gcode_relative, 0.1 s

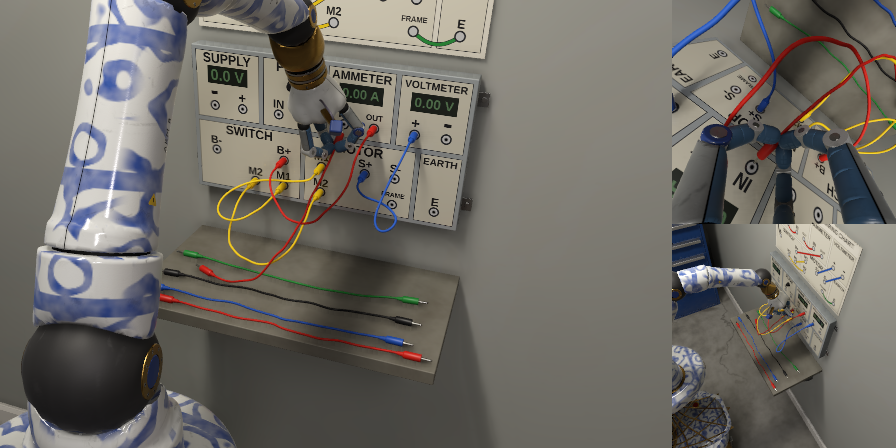R 654 -24 1068, 42 -15 -90, -9 97 -21, 2, tips 0 -13 133, 1 2 132, -11 6 131. Base. Camera -290 -312 1456, 85 25 -47, 30 -95 5

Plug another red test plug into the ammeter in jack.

G91 G1 X1.0 Y0.0 Z0.8 A0.0 B0.0 C0.2 S0.0
